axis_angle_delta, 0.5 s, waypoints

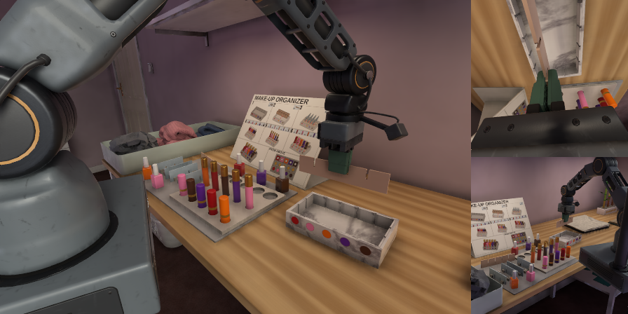R 579 19 155, 0 0 -100, -92 -40 0, 2. Base. Camera 196 -352 358, 34 88 -33, 93 -38 -5

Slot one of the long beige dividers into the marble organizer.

position: 1.5 -1.2 -5.7; rotation: 0.00 -0.91 0.40 0.5; gripper: 0.0
base: 0.0 0.0 0.0
